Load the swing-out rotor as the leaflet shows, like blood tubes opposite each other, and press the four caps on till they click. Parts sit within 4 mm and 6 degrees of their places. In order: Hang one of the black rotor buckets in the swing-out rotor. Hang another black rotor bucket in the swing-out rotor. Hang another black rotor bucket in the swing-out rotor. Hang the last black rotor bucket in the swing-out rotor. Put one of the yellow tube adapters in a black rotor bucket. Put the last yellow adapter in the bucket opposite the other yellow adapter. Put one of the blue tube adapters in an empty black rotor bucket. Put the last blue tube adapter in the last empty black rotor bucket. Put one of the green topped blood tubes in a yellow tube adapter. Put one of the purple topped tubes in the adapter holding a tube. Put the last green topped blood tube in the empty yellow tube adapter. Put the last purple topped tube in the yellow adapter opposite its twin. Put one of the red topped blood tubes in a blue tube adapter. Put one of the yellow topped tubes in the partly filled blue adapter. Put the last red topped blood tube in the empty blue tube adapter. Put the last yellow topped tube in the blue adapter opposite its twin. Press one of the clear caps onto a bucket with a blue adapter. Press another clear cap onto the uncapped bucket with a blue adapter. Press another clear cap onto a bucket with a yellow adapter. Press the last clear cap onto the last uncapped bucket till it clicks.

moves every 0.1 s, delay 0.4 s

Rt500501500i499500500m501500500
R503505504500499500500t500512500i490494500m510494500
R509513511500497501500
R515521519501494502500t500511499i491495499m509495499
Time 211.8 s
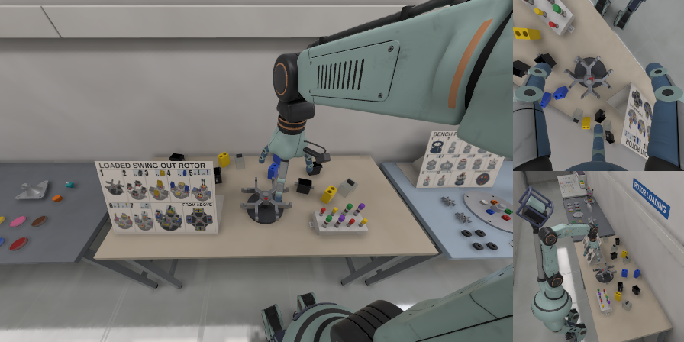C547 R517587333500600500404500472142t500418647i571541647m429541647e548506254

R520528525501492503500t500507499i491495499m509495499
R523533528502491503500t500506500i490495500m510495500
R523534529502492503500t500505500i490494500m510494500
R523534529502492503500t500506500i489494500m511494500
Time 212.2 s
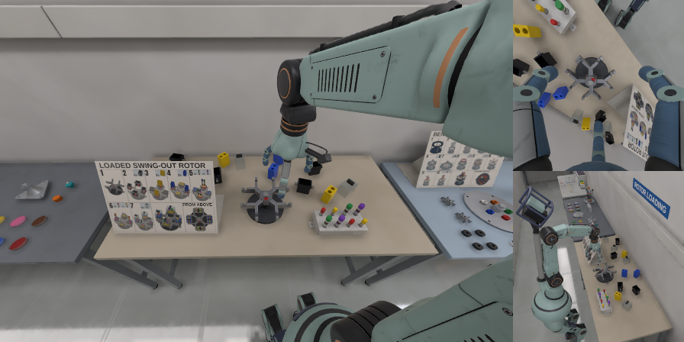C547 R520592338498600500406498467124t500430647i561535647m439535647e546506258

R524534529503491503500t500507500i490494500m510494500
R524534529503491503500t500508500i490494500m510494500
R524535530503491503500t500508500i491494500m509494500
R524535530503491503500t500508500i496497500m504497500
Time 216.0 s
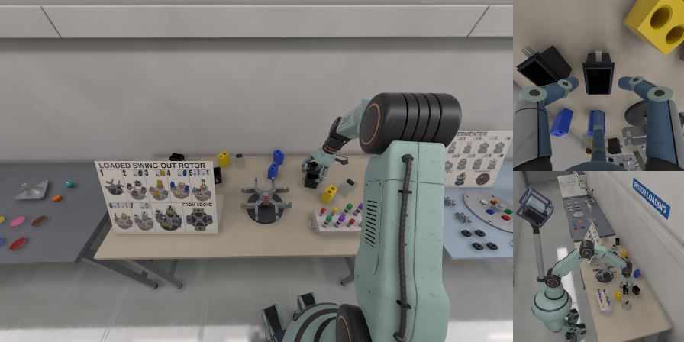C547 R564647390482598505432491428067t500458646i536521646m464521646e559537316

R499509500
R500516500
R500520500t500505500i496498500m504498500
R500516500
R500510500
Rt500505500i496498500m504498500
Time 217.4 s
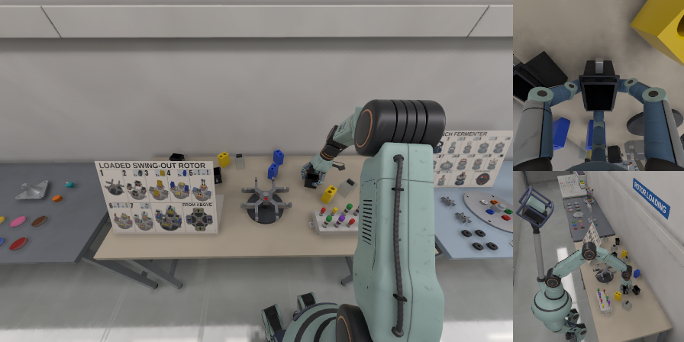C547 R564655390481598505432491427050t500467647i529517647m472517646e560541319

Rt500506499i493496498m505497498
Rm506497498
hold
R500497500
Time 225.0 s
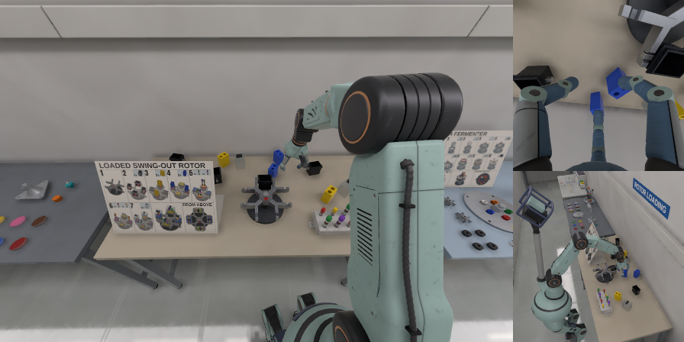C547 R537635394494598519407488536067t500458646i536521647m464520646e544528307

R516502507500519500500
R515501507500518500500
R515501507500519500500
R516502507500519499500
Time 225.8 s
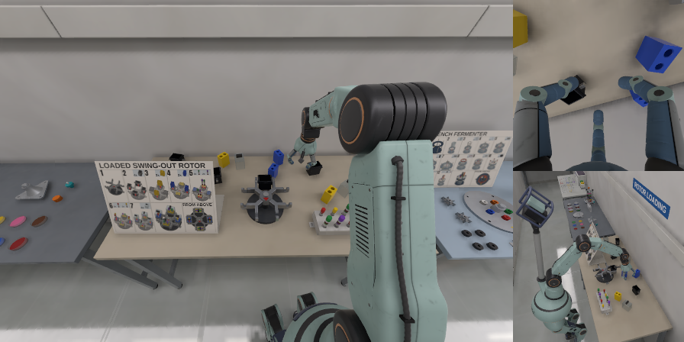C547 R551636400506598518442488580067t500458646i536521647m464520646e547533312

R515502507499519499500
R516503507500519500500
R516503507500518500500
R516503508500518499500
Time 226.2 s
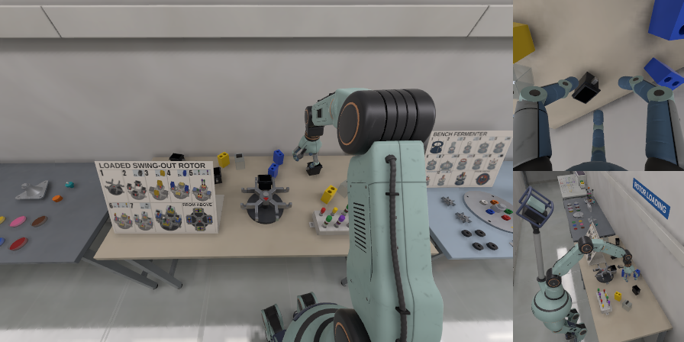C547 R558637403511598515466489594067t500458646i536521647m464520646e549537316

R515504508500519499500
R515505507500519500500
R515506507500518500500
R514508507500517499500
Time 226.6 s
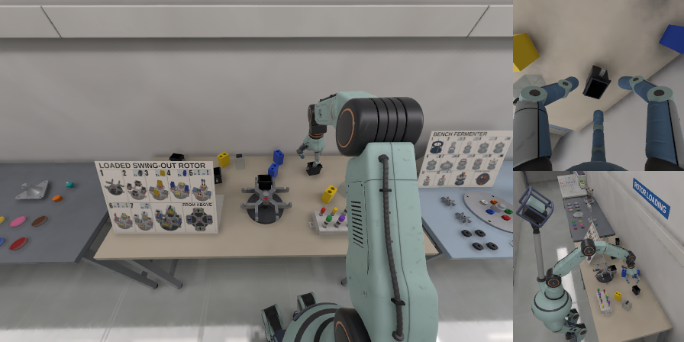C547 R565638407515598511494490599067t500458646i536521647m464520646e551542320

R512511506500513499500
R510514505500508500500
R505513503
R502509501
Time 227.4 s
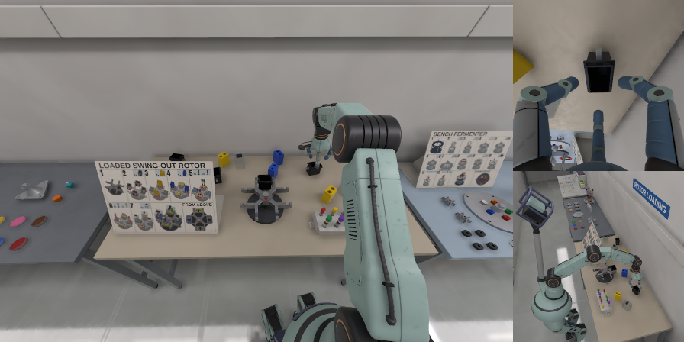C547 R575646411518598504529490595067t500458646i536520647m464520646e555553327

R499504500
R498509501499499499500
R498516501
R499521501500499500500t500505500i495498500m504498500
R500518500
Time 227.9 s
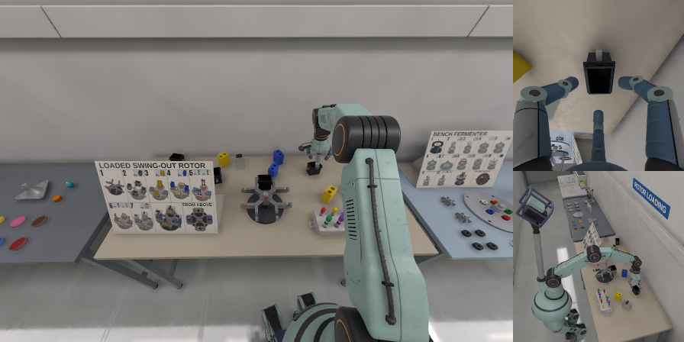C547 R575647411519598505529490595067t500458646i536520647m464520646e555554328

R501510500t500505500
R500504500t500505500i496497500m504498500
R500501500t500505500i496497500m504498500
Rt500505500i496497500m504498500
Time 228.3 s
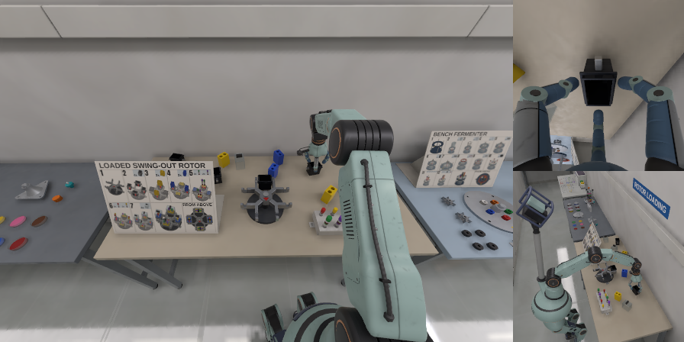C547 R574655411519598504528491596061t500461646i534519647m466519646e555557330

Rt500505500i495498500m504498500
R500500500t500499500i495498500m501499500
Rt500503499i496498499m503498499
Rt500506498i493495497m507496498
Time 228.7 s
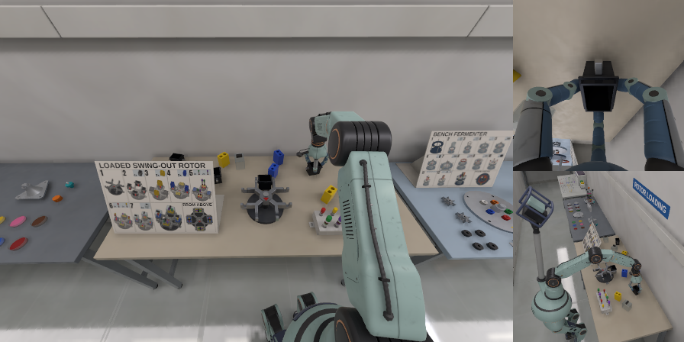C547 R574656411519598504528491596051t500467647i529516647m471517646e555558330

Ri494496497
Ri494495497m507496498
Ri494495498
hold
hold
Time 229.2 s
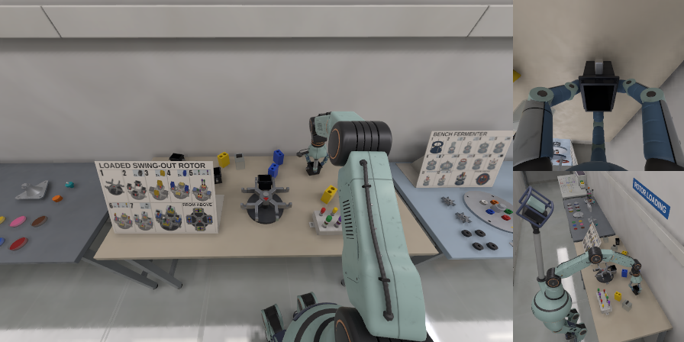C547 R574656411519598504528491596048t500468646i527516646m472516646e555558330

R500487500500497500500
R500474499500492500500
R499465498500487500500
R497462496500484500500
R493462491500482500500
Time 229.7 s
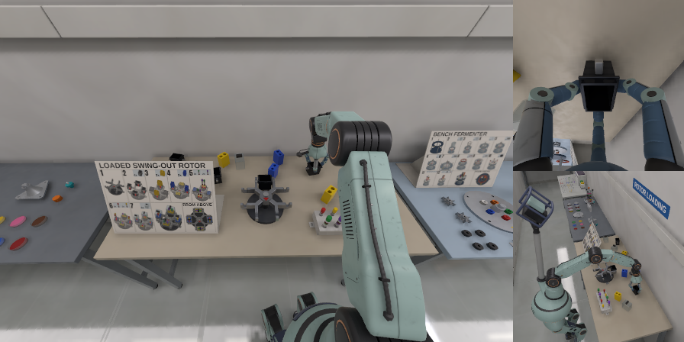C547 R574654411519598505526490596048t500468646i528516646m472516646e555557329

R488466486499481500500
R483471480499481500500
R479478475500482501500
R477485472500482501500
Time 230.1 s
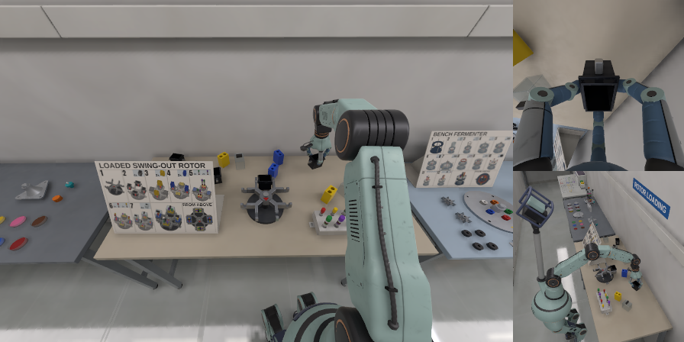C547 R573638409517598509503490599048t500468646i528516646m472516646e554545322

R475491471500481500500
R474495470499482500500
R474498470499482500500
R474499470499482500500
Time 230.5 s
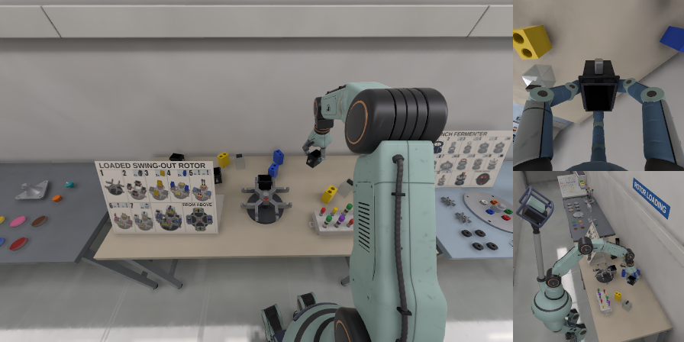C547 R564628399514598514475490596048t500468646i528516646m472516646e550532311

R474498469499482501500
R474498470500481501500
R475499470500481500500
R474499470499482500500
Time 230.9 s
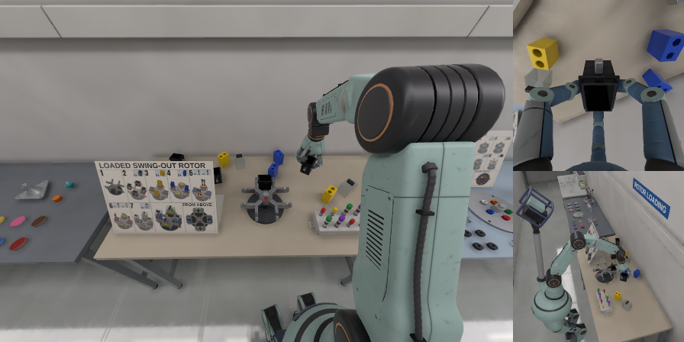C547 R553627386510598517449490585048t500468646i528516646m472516646e546522299

R474499470499482501500
R475501471500482501500
R477502473500484500500
R480504477499488500500
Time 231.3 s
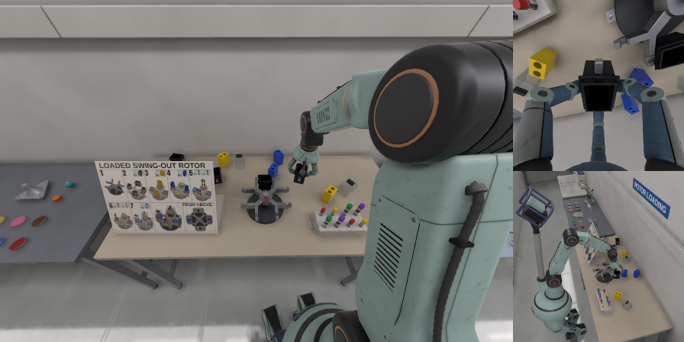C547 R541626372504598520427490567048t500468646i528516646m473516646e544516288

R485506483499493501500
R492508491499497501500
R498507497500499500500
R500504500
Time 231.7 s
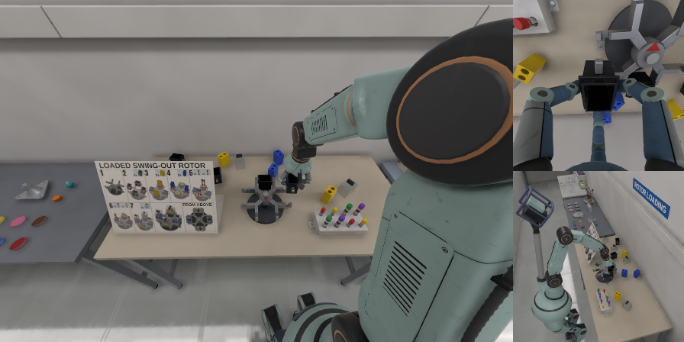C547 R531627361500598520413490548048t500468646i528516646m473516646e543512281

R500501500
hold
R500500500
hold
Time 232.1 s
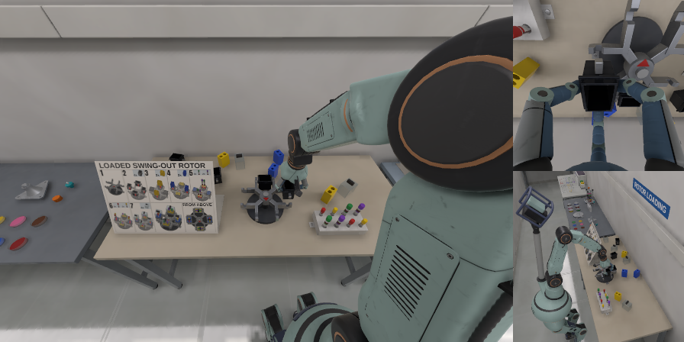C547 R529630358499598520412489546048t500468646i528516646m473516646e542512280

hold
R500503500500500501500
R501507501501500502500
R501513501
R500519500
R500523500
R500523500
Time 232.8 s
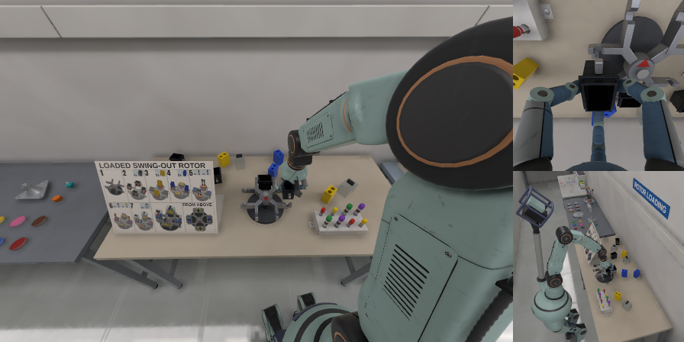C547 R529631358498598520412488546048t500468646i528516646m473516646e542513282

R500518500
R500513499
R500509499
R500506500
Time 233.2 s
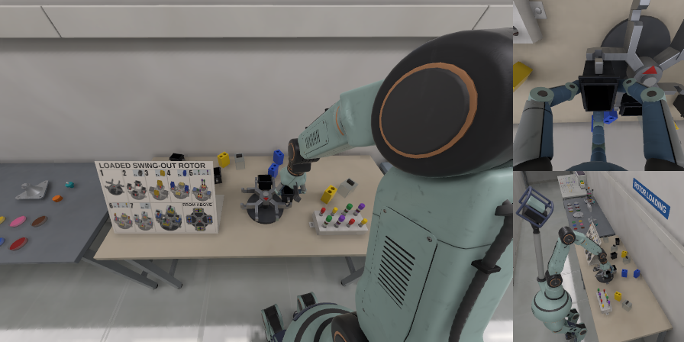C547 R529640359497598521412487546048t500468646i528516646m473516646e541516288

hold
hold
hold
R500500500t500503499i497497499m503499499
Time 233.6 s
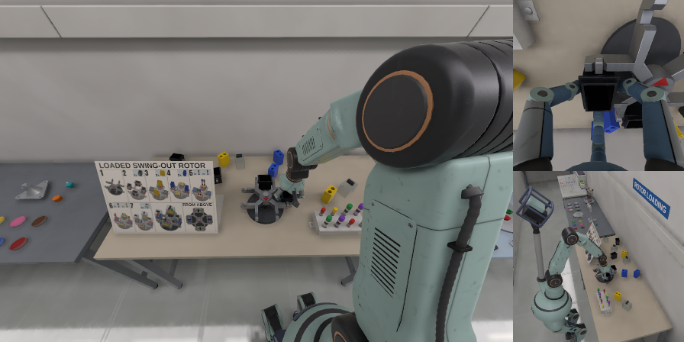C547 R529646359497598521412487546048t500468646i528516646m473516646e541517291

Rt500501500i499500500m501500500
Rt500498500i502501500m498501500
Rt500495500i504502500m496502500
Rt500491500i507504500m492504500
hold
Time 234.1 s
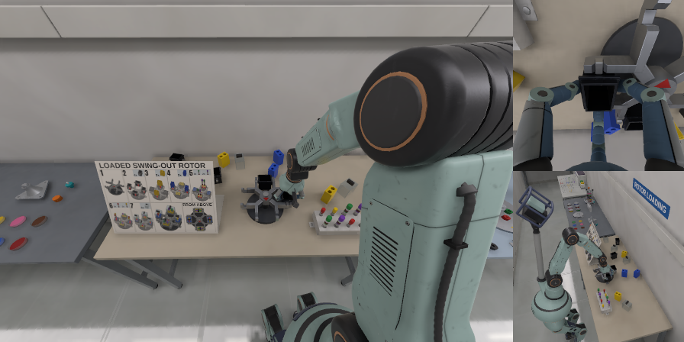C547 R529646359497598521412487546049t500468646i529516647m472516646e540518291

hold
Rm498501500
hold
hold
R500489500
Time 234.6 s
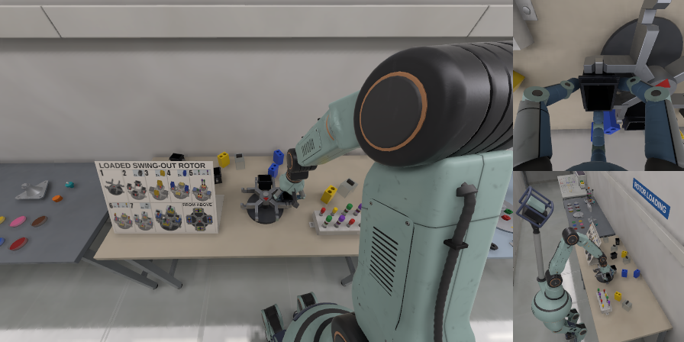C547 R529646359497598521412487546064t500460646i535519647m465520646e540518291

R500477500
R500464500
R500455500
R500451500
R500450500
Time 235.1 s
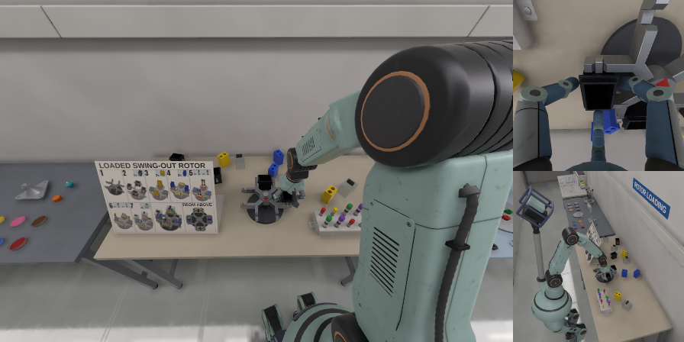C547 R529643359497598521412487546066t500459646i536520647m464520646e541516287

R500450500
R500451500
R500450501
R500453500
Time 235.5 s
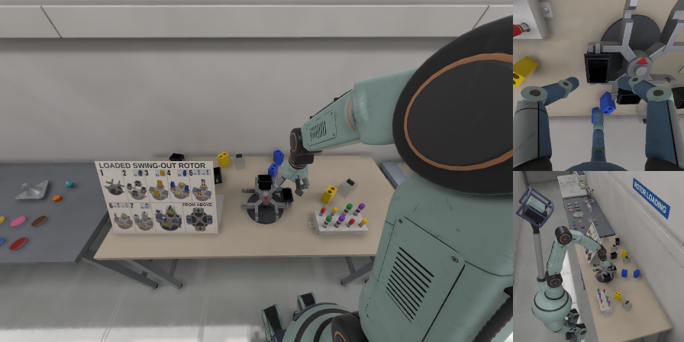C547 R529623359497598521412487546066t500459646i536520647m464520646e543510274

R500462500
R500472500
R500485501
hold
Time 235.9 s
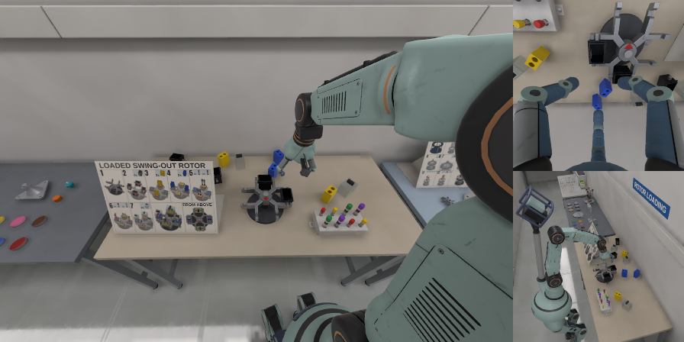C547 R529601359497598521412487546066t500459646i536520647m464520646e545507265

hold
hold
hold
B501502499
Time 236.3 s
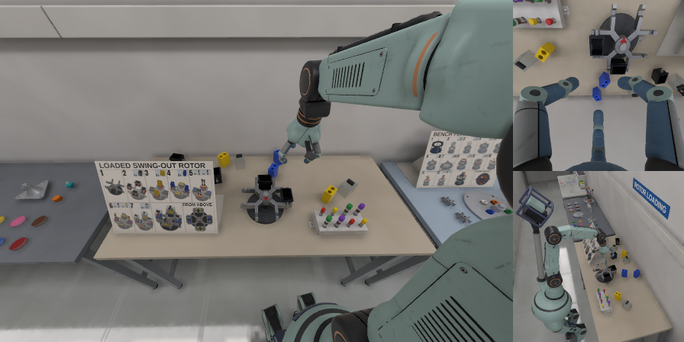C547 R529591359497598521412487546066t500459646i536520647m464520646e545507263

B501505498
B502508497
B504511496
B505515495
B506518493
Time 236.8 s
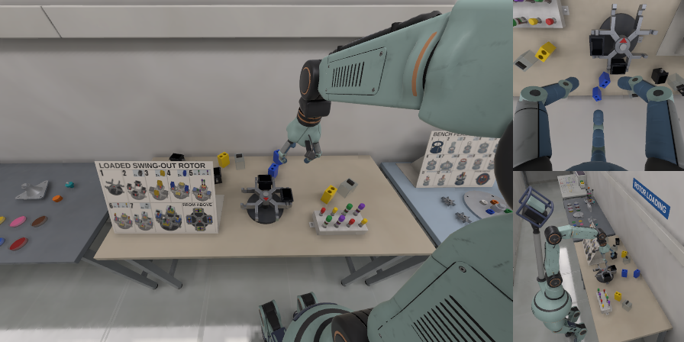C547 R529591359497598521412487546066t500459646i536520647m464520646e545507263

B507521492
B508524491
R499500500 B508526490
B509528489
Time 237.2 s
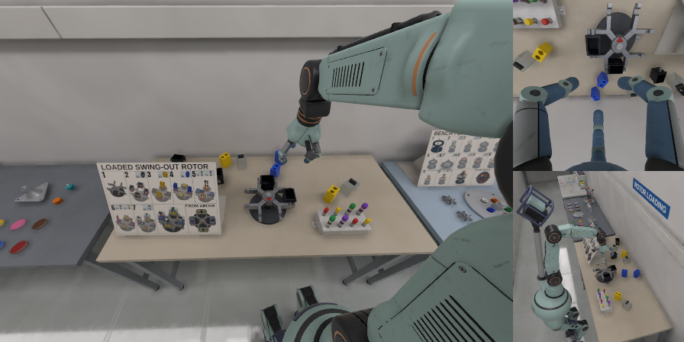C547 R529591359497598521412487546066t500459646i536520647m464520646e544507263

B510530489
B511533488
B511535487
B512536486
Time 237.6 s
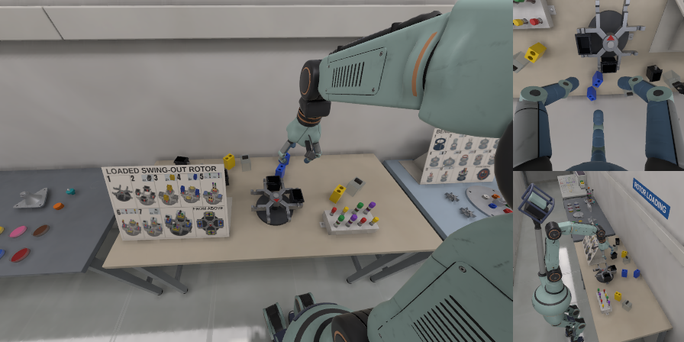C547 R529591359497598521412487546066t500459646i536520647m464520646e544507263

B512536486
B512537486
B513539486
B513539486
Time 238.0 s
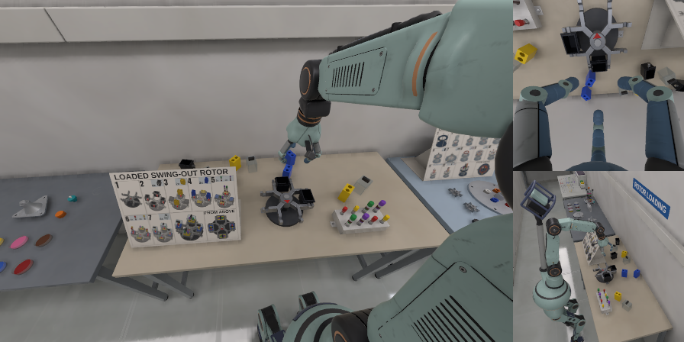C547 R529591359497598521412487546066t500459646i536520647m464520646e543507263

B513538485
B513538485
B512538486
B511536487
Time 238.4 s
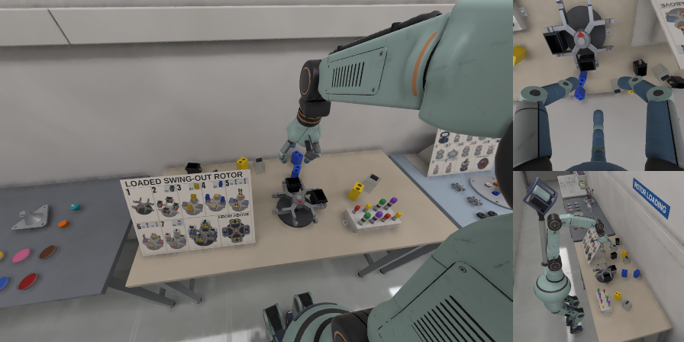C547 R529591359497598521412487546066t500459646i536520647m464520646e543507263

B511535487
B511534487
B511532488
B510530488
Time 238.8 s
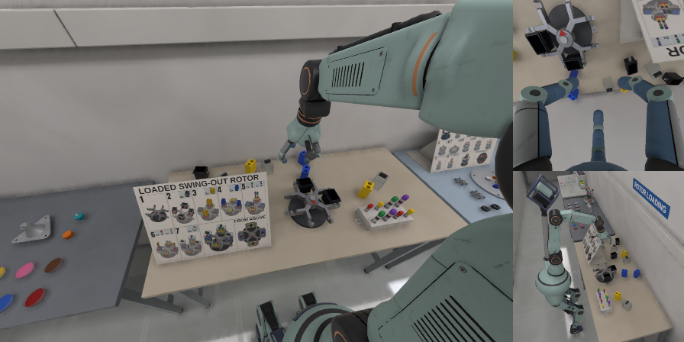C547 R529591359497598521412487546066t500459646i536520647m464520646e544507263

B509528489
B508526490
B508524491
B507520493
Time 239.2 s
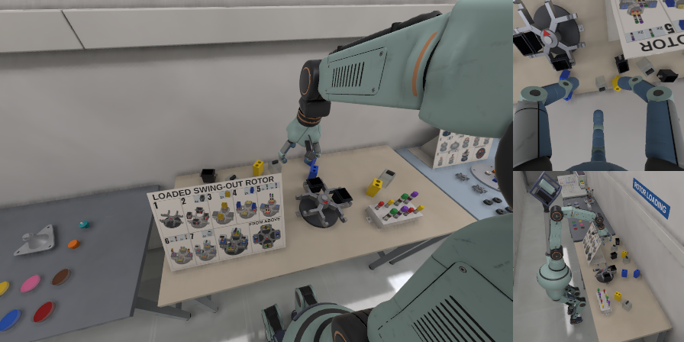C547 R529591359497598521412487546066t500459646i536520647m464520646e544507263

B506517494
B504514495
B503511496
B503508497
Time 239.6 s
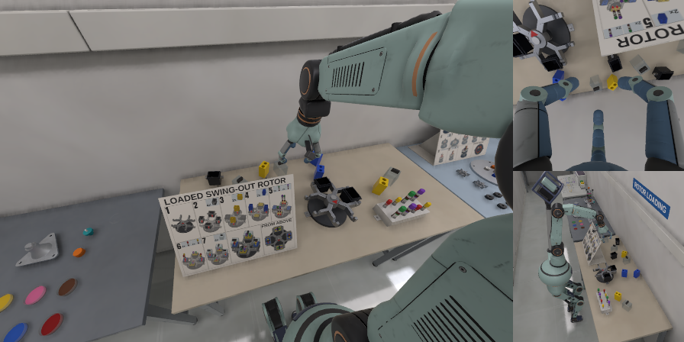C547 R529591359497598521412487546066t500459646i536520647m464520646e545507263

B502504498
hold
hold
hold
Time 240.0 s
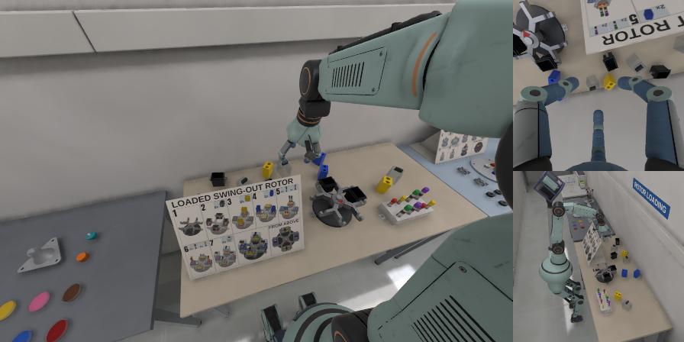C547 R529591359497598521412487546066t500459646i536520647m464520646e545507263

hold
hold
hold
hold
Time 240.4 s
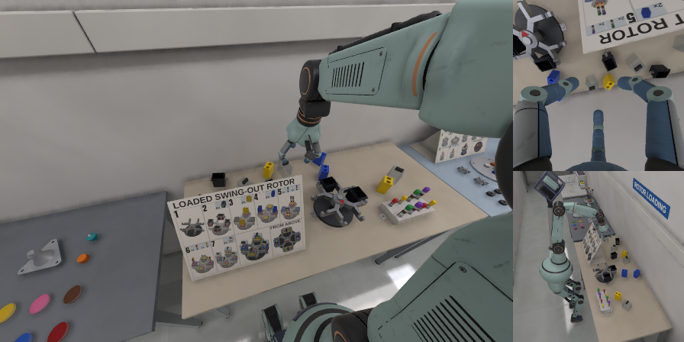C547 R529591359497598521412487546066t500459646i536520647m464520646e545507263

R491506504500494500500t500499500i501501500m499501500
R480512508500489500500
R474517511500485500500
R472518512501483500500
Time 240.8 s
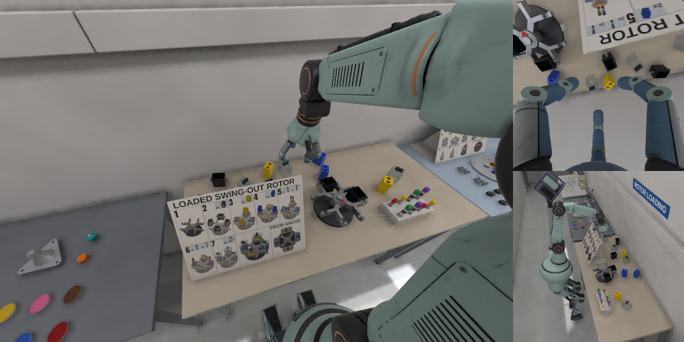C547 R529591359497598521412487546066t500459646i536520647m464520646e545507263

R470519512501482500500
R470519511500482500500
R470519512500483500500
R471518512501483500500
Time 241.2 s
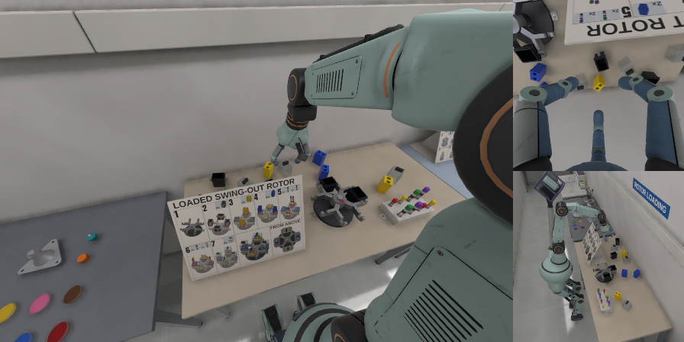C547 R519598363493598520404488526068t500458646i536521647m464521646e543509270

R471518512501483500500
R471519512500483500500
R470519512500482501500
R470519512501482501500
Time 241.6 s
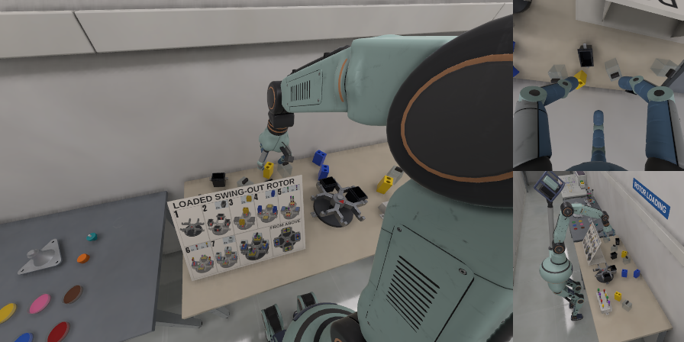C547 R505606368489598518401489500068t500458646i536521647m464521646e539513280

R471518512501483500500
R471518512500483500500
R470519512500482500500
R470519512501483500500
